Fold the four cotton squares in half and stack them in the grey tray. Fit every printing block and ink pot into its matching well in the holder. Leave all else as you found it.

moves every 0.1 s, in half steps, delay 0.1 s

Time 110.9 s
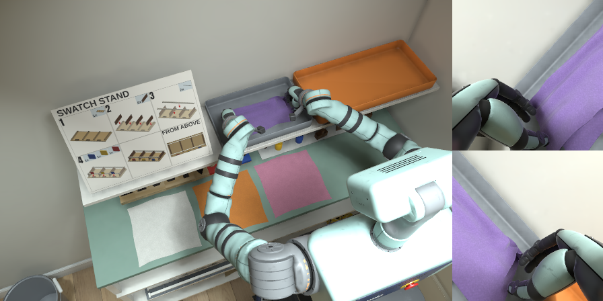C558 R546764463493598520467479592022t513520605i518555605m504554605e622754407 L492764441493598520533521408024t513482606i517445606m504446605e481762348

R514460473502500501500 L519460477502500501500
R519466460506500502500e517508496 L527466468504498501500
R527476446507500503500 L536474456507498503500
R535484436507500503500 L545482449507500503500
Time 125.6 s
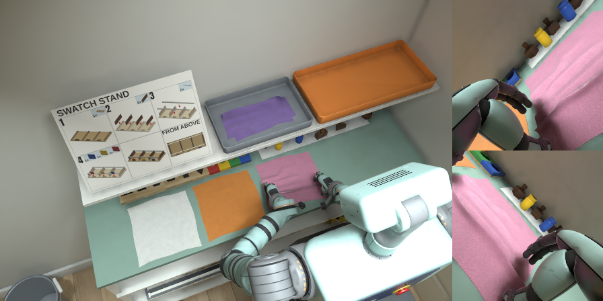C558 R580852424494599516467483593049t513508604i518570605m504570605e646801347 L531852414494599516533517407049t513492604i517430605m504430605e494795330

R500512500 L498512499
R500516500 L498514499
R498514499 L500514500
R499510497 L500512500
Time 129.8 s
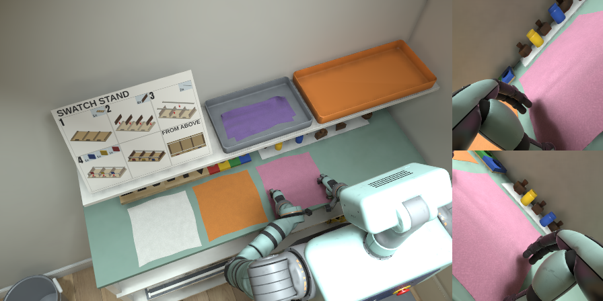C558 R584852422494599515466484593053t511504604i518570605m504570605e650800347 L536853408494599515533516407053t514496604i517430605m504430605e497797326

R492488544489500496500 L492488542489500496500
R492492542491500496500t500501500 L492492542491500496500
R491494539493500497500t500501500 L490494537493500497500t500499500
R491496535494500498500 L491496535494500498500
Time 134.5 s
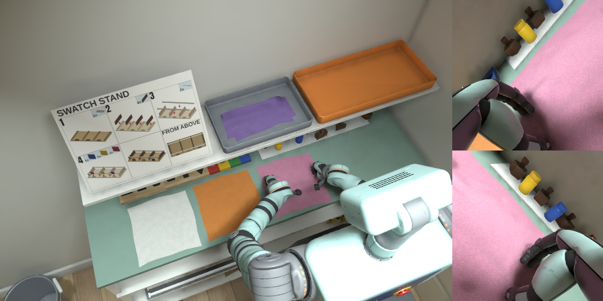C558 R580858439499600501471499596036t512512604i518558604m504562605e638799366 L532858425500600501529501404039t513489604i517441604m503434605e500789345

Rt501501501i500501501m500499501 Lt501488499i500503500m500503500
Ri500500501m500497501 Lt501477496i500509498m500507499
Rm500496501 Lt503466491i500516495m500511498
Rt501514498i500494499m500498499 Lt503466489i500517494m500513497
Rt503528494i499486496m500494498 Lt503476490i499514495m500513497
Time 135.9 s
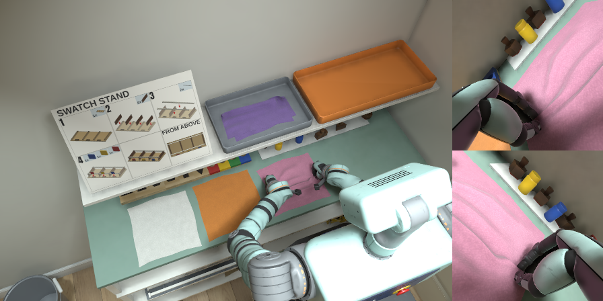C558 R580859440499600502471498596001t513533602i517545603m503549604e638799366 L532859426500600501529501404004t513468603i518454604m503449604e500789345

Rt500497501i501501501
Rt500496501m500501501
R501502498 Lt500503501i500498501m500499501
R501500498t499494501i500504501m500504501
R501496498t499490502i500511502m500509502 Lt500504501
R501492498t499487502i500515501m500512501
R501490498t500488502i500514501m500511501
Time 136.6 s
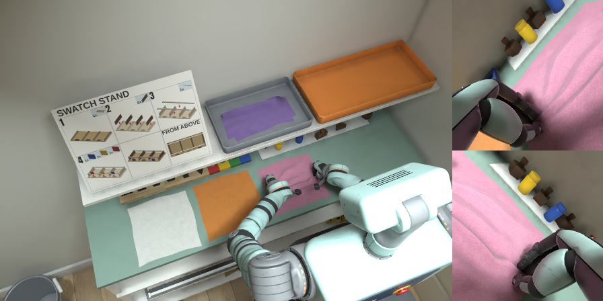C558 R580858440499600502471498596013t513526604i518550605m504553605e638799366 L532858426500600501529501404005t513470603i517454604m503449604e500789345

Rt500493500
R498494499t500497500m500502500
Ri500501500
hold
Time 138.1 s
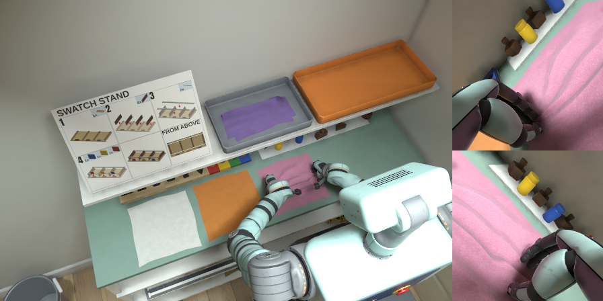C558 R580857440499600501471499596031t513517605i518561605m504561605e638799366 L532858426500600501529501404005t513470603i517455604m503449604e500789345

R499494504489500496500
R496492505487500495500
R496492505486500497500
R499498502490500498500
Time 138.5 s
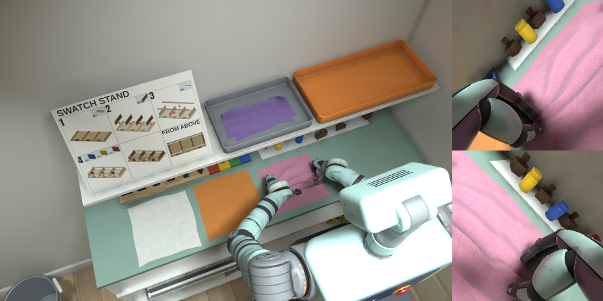C558 R580857441502600493471507596031t513517605i518561605m504561605e636798369 L532858426500600501529501404005t513470603i517455604m503449604e500789345

R499502502
R498504499498500499500
R499506497
R500504500
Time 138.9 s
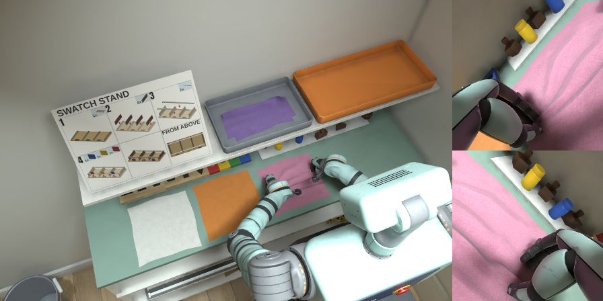C558 R579857442503599488471512595031t513517605i518561605m504561605e635798371 L532858426500600501529501404005t513470603i517455604m504449604e500789345

R501506498
hold
Rm500501500
hold
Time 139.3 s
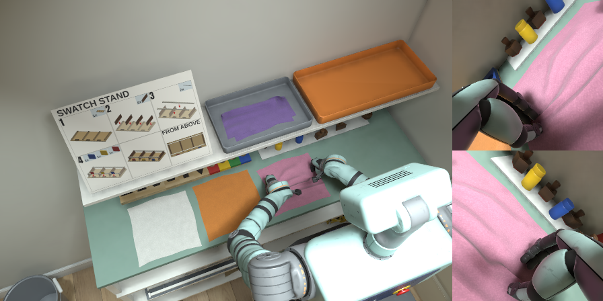C558 R579858442503599489472511595030t513517605i517560605m504560605e635797372 L532858426500600502529501404006t513471603i517454604m503449604e500789345

hold
R501504496
R502504494m500501501
R504504491i501502501e508500501
R505504487
R504506484i501500500m500499500
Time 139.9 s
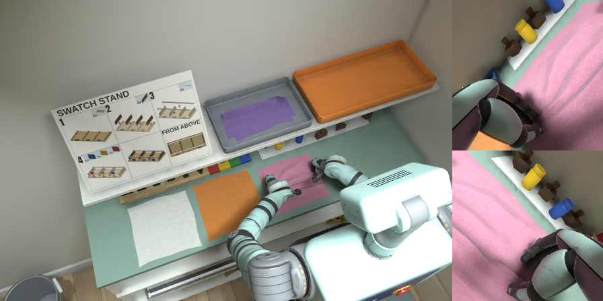C558 R580857441503599489471511595033t513517605i518563606m504562606e635797372 L532858426500600501529501404006t513471603i517454604m503449604e500789345

R504506484
R504506484i501496500
R504506484i500493500
R504506484i500491499
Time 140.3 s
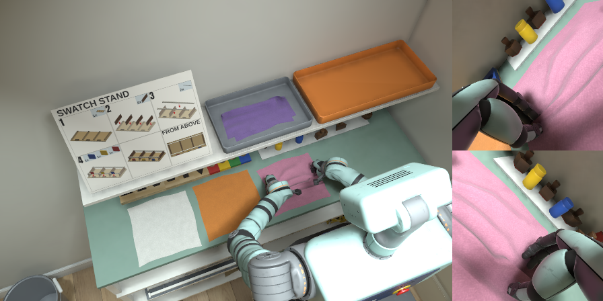C558 R580857439503599490472511595035t513517605i518569606m504561606e637798370 L532858426500600501529501404006t513471603i517454604m503449604e500789345

R506508485i500488499
R505508487i500486498
Ri500486498
Ri500486498
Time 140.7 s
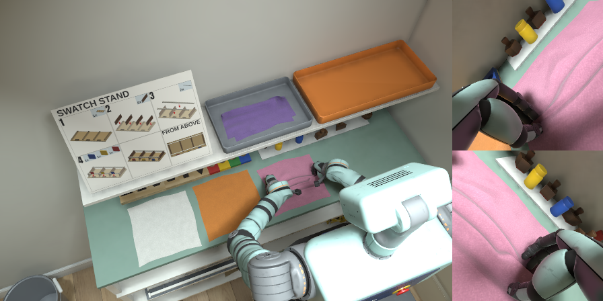C558 R581858437503599490472511595033t513517605i518565606m504561606e638799368 L532858426500600501529501404006t513471603i517454604m503449604e500789345

Ri499489498
R502504494i499500500
Ri500506501
Ri500507502
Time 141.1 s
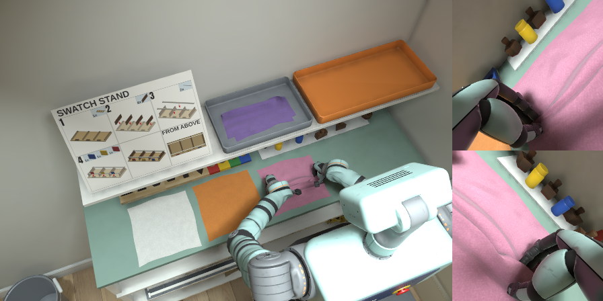C558 R581858437503599489471511595028t513517605i518554604m504562605e638799368 L532858426500600501529501404006t513471603i517454604m503449604e500789345

Ri500505501m500498500
hold
Ri500503500m500497501
R503504499504500501500
R503502499510500502500
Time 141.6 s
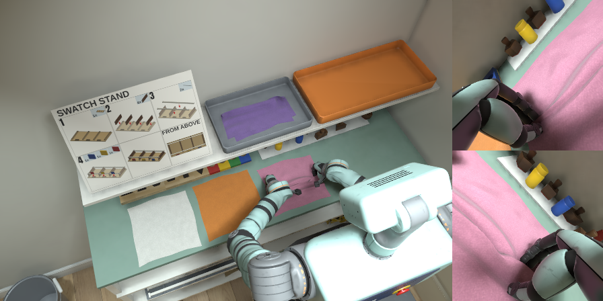C558 R581858437503599490471511595031t513517605i518560605m503562605e638799368 L532858426500600501529501404006t513471603i517454604m503449604e500789345

R502500501510500502500i500502500
R500500504509500504500i500500501
R500500506509500504500i500499500
R499500508507500503500i500499500
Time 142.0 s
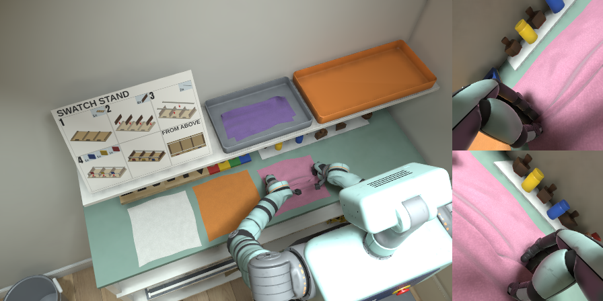C558 R581858438501600498471503596030t513517605i518561606m504558605e639799366 L532858426500600501529501404006t513471603i517454604m503449604e500789345

R499500508506500502500m500502500
R496500509506500500500
Rm500503500
R499500502502500501500t500504500
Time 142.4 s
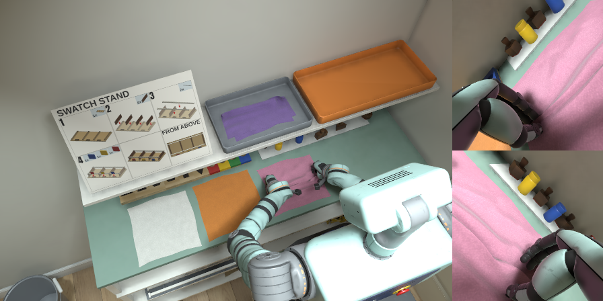C558 R580858440500600502471498596034t512514605i518561605m504560605e639799366 L532858426500600501529501404007t513471603i517454604m503449604e500789345

hold
Rt501506499
Ri500498500m500497500 Lt500501501
Rt500503500i500495500m500495500 Lt500497500i500501500m500501500
Rm500495500 Lt500494499i500504499m500502500
Rt500501500i500495500m500495500 Lt501493498i500505498m500503499
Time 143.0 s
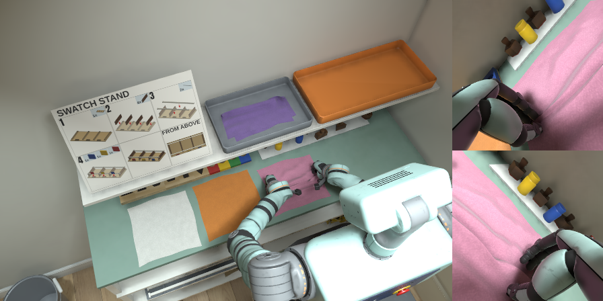C558 R580858440499600502471498596030t512515605i518558605m504558605e639799366 L532858426500600501529501404006t513470603i517454605m503449604e500789345

Ri500495500m500495500 Lt501492498
R500502500i500495500m500495500 Li500505498m500503499
Ri500495500m500495500 Lm500502500
Ri500495500m500495500
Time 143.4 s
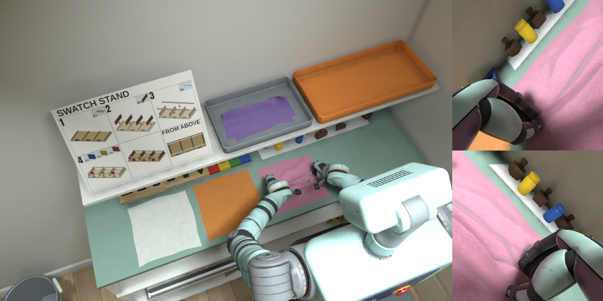C558 R580858440499600502471498596025t512515605i518552605m504552605e639799366 L532858426500600501529501404001t514467603i518455604m503452604e500789345

Ri500495500m500495500 Lt500495498
Ri500494500m500494500 Li499506498m500501500
Ri500494500m500494500
Ri500494500m500494500
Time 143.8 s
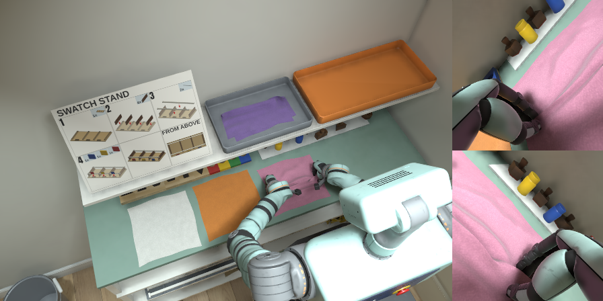C558 R580858440499600502471498596019t512515605i518546606m504546606e639799366 L532858426500600502529501404000t513467603i518455604m503453604e500789345

Ri500493498m500498499
Rt500504500i500497499m500498499
Rt501509499i500496499m500496498
Rt501513498i500497499m500495498
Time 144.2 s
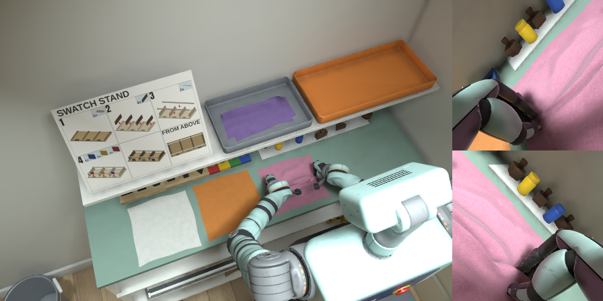C558 R580858440499600503471497596011t513517604i517538604m504544605e639799366 L532858426500600502529501404000t513467603i517455604m503454604e500789345

Rt501515497i499496498m500494498
Rt501514497i499495498m500495499
Rt501511498
L500504496
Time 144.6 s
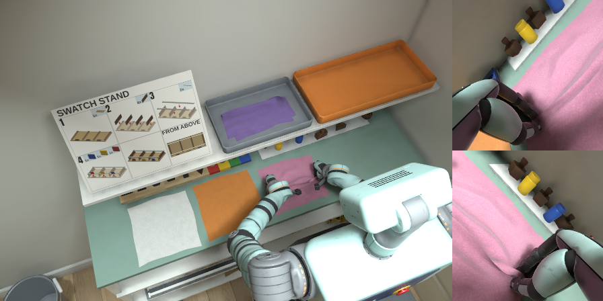C558 R580858440499600502471498596001t513524604i517536603m503538604e639799366 L532858426500600502529502404000t513467603i517455604m503454604e500789345

Ri499495498m501497500
Rt501511497m501496499
hold
L500502496
hold
R501502498
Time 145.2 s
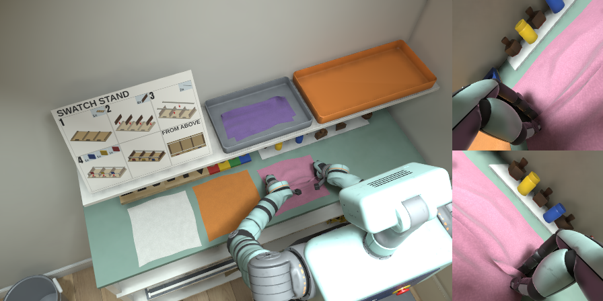C558 R580858440499600502471497596000t513524604i515536603m504537605e639799366 L532858426500600501529501404000t513467603i517455604m503454604e500789345

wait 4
R501500498498500499500i501496498m499499499
R501496498496500499500t500505499i502504501m499508501
Rt500498500i502518502m499515501
R501496498t500494501i502522502m500518501
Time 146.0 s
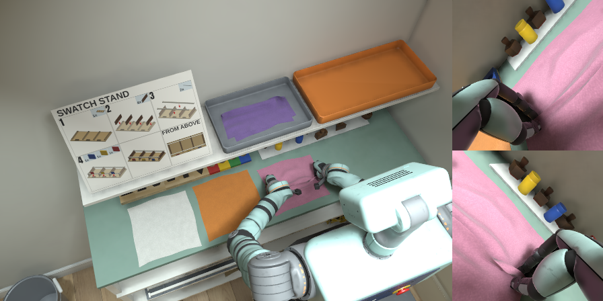C558 R580858440500600501471499596001t513525604i516537604m503538605e639799367 L532858426500600501529501404000t513467603i517455604m503454604e499789345

R501494498t500492501i501520501m500514500
Rm500511500
R499496502t500498500i500504500
R497498503
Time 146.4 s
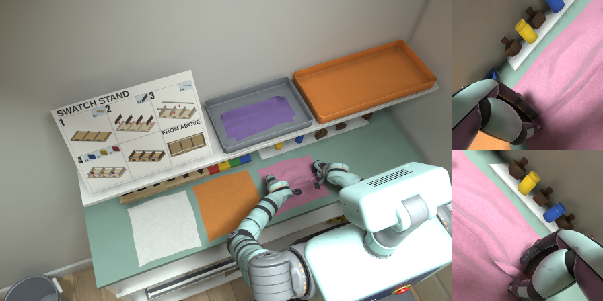C558 R580858440500600501471499596026t513519605i518559605m503557605e639799367 L532858426500600501529501404000t513467603i517455604m503454604e499789345

R497500503
hold
R500498500
hold
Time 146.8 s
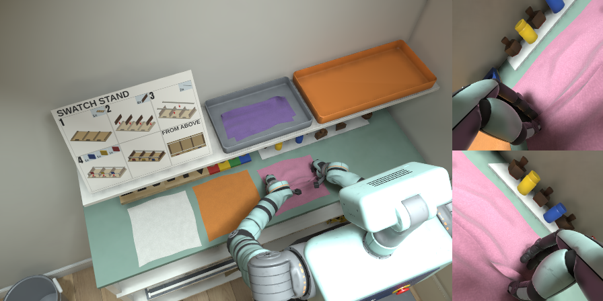C558 R580858441500600501471499596029t513518604i518560605m503560605e638799367 L532858426500600501529501404000t513467603i517455604m503454604e499789345

hold
Rt500503500i500497500m500497500
Rt500506500i500495500m500495500
Ri500495500m500495500
Rt500505500i500494500m500494500
Rt500504500i500495500m500494500
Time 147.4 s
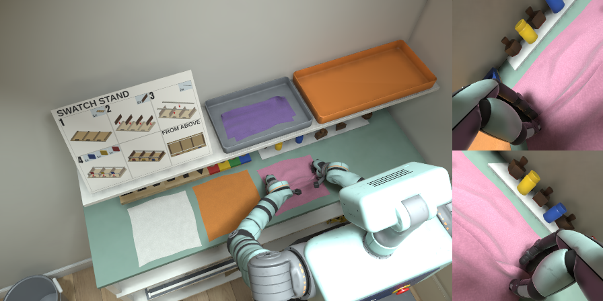C558 R580858441500600501471499596021t513523605i518556605m503556605e638799368 L532858426500600501529501404000t513467603i517455604m503454604e499789345

Rt500504500i500494500m500494500
Rt500504500i500494500m500494500
Rt500505500i500494500m500494500
Rt500505500i500494500m500494500
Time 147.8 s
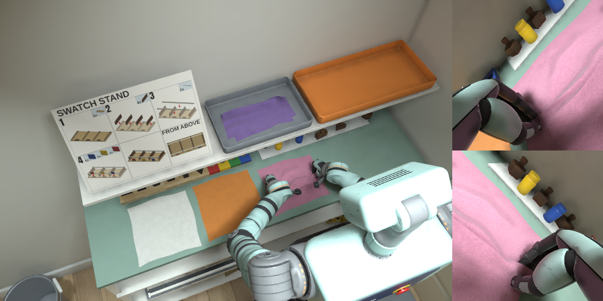C558 R580858441500600501471499596010t513527605i518550606m503549606e638799368 L532858426500600501529501404000t513467603i517455604m503454604e499789345

Rt500505500i500494500m500494500
Rt500505500i500494499m500494500
Rt500506499i500493498m500493499
Rt500507499
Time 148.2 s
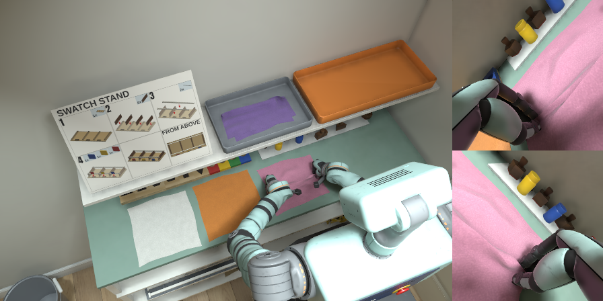C558 R580858441500600501471499596001t513530605i518544606m503544606e638799368 L532858426500600501529501404000t513467603i517455604m503454604e499789345

Rt500508498m501496498
Rt500513496i498492497m501496497
Rt500516495i498489496m501495497
hold
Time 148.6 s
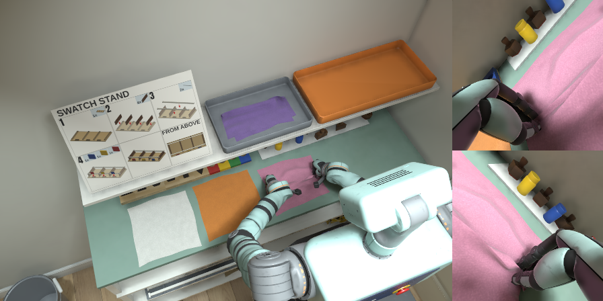C558 R580858441500600501471499596000t514531606i519544606m503541606e638799368 L532858426500600501529501404000t513467603i517455604m503454604e499789345

hold
Rm501494497
Rt500516494
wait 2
R501496498 L500498496
R501494498i498490496 L500494496
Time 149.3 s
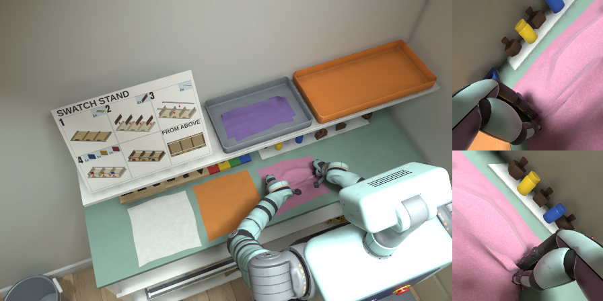C558 R580858441500600501471499596000t513531605i519542606m504541606e638799368 L532858426500600501529501404000t513467603i517455604m503454604e499789345

R501488498 L499488497t501494498
R501482498 L500480500
R501480498 L501478498
R501480498502500501500 L501478498
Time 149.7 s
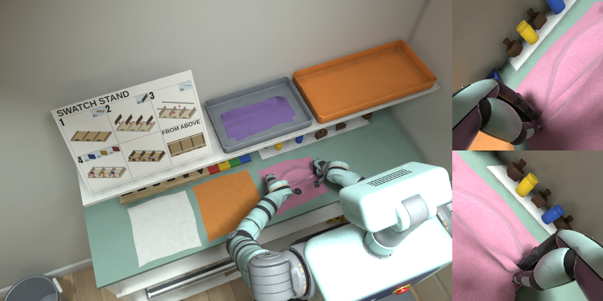C558 R580856441500600501471499596000t513532605i518542605m504540606e639799367 L532856426500600501529501404000t513467603i517456604m503454604e499789344

R501480498 L499476497502500501500
R499476497 L499474497
R499470497502500501500 L499470497502498501500
R500464496504500501500 L500464496
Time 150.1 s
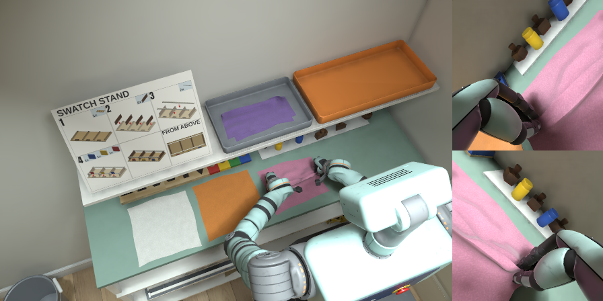C558 R580852441500600501471499596000t513532605i518542605m504540606e640799366 L532852426499600502529502404000t513467603i517456604m503454604e497789343

R500460494504498501500 L500460494504500501500e487498495
R500456494504498500500 L502456494506500502500e486498497
R500454494504498500500t501515495 L500456494504498501500
R500458494504500501500 L498458495504498501500
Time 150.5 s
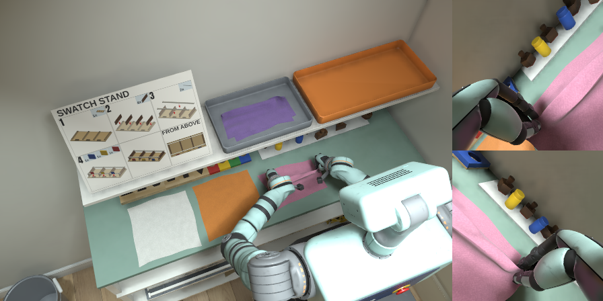C558 R580843441499600504470496595000t513532605i518542605m504540606e641799365 L532843425499600504529505404000t513467603i517456604m503454604e494789342

R500468496504500501500e508498501 L500466496
R499480497 L501480496502500501500
R501490498 L501490498
hold
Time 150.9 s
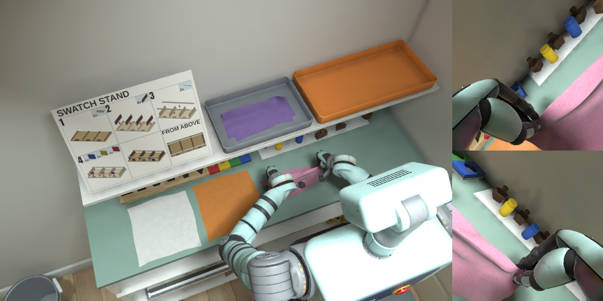C558 R580836440498600507470493595000t513532605i518542605m504540606e642799365 L532836424498600506530507405000t513467603i517456604m503454604e493789340

hold
hold
hold
R500488496502498501500 L500488494502498501500
R499478491504498501500 L500478489504498501500
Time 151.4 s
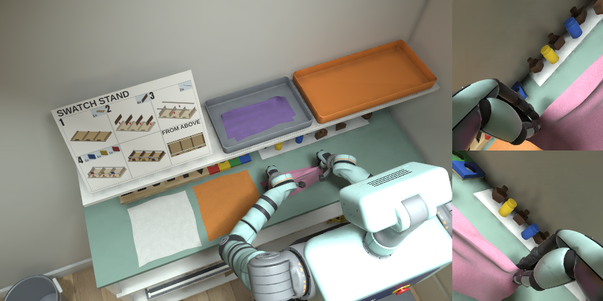C558 R580836440498600507470493595000t513532605i518542605m504540606e642799364 L532836424498600507530507405000t513467603i517456604m503454604e493790340

R500462483507498503500 L500464483507498503500
R500448477511498504500 L499448476511498504500
R499442474513498505500 L498442471514496503500e490506477
R497442475512498502500 L497442473513496505500e491506479
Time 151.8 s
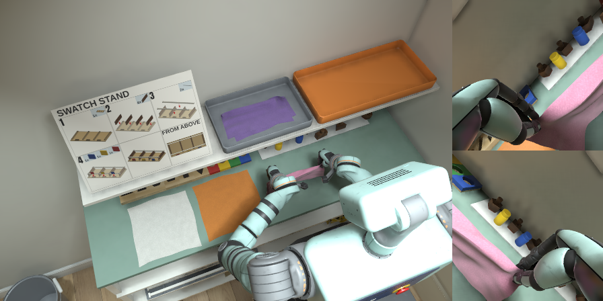C558 R580827437495599513468486594000t513532605i518542605m504540606e644800361 L531827421496599513532514406000t513466603i517456604m503454604e492791336

R493442478512498502500 L494444476511498504500e494506483
R490444481509498504500 L491444479509498504500e493504484
R485444483509498504500 L486442482509498504500e492502488
R482442485509500504500 L482442485507500503500e489500489
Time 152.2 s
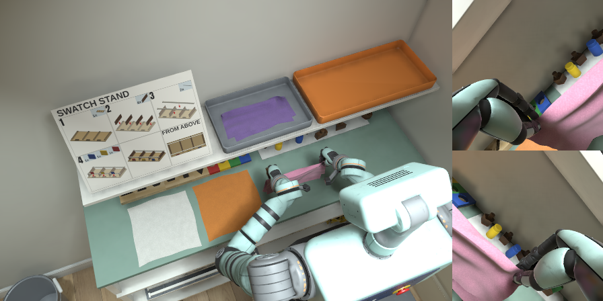C558 R578815432492597521467477592000t513532605i518542605m504540606e645800358 L530815416493597522533523408000t513466603i517456604m503454604e490792332

R480442484507500503500 L480444484507500503500e488498491
R479442483507500503500 L480442484509500504500
R478442485507500503500e477500510 L480442486509500504500
R480442486509500504500e489496528 L480442486507500505500
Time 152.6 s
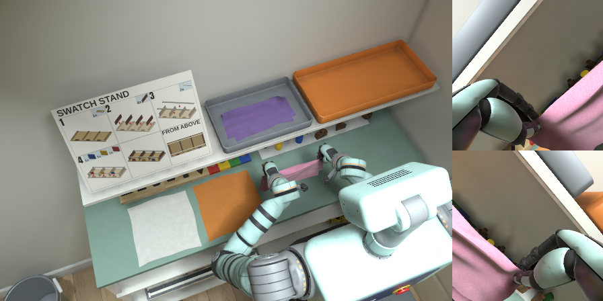C558 R574802429490596527468471590000t513532605i518541605m504540606e639801357 L525802413491596528532529410000t513466603i517456604m503454604e487792330

R480442486509500504500e484496526 L480442486507500505500
R482442487507500503500e479496526 L482444487507498503500
R482440487507500503500e479492533 L482442487507498503500
R479442488508500501500e481490538 L481442488509500504500
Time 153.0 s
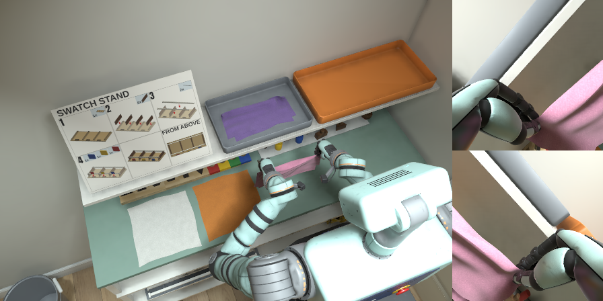C558 R569790427488593534469464588000t513532605i518541605m504540606e636800363 L521790411488594533532535412000t513466603i517456604m503454604e486792329

R478442490507500503500e482486547 L479442492509500504500
R479440492507500503500e481482550 L479442494507500503500
R479442492507500503500e473484543 L479442494507500503500
R479442492507500503500e471480542 L479440494509500504500
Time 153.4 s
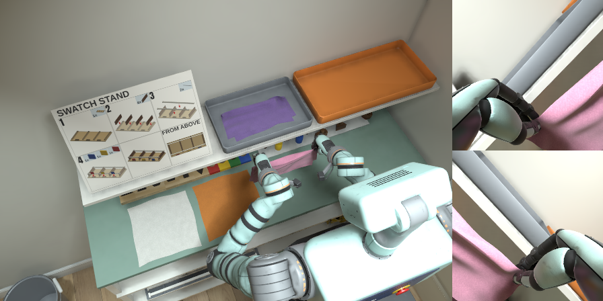C558 R564777426486591539469459586000t513532605i518541605m504540606e631797373 L516777409487591539531541414000t513466603i517456604m503454604e484790331

R479442492507498503500e474476550 L479440492509500504500
R481442495507498503500e475470553 L481442495507498505500
R481442499507500503500e469470546 L481444499507498503500
R480442503507500503500e459474534 L480444503507500503500
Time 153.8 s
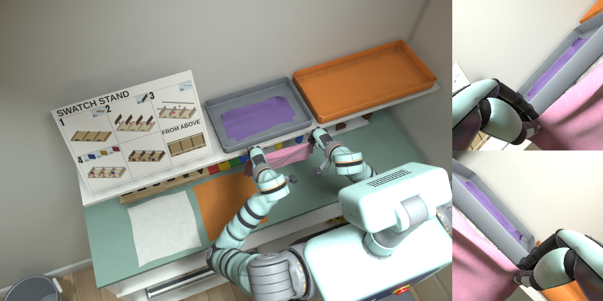C558 R559765425484588544470453583000t513532605i518541605m504540606e625792383 L511765409484588544530547417000t513466603i517456604m503454604e484788335

R479446509506500502500 L477446510
R479450516 L479450516
R484462513 L486462514
R491478507 L492476510502500501500
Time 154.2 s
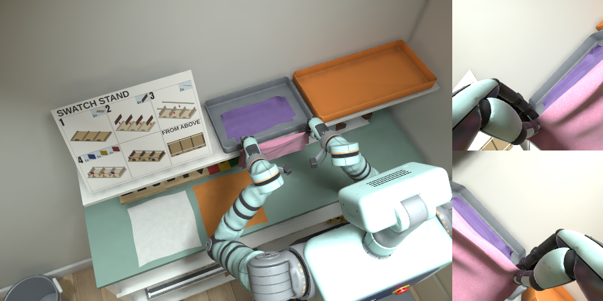C558 R554754428483587547471450582000t513532605i518541605m504540606e614787389 L506754412484587546529549418000t513466603i517456604m503454604e484785341

R499488504 L499488504
L501494498
hold
hold
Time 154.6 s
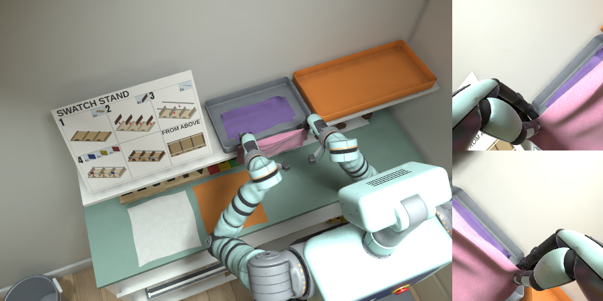C558 R554752429483587547471450582000t513532605i518541605m504540606e611785390 L505752413483587547529550418000t513466603i517456604m503454604e484783344

hold
hold
hold
hold
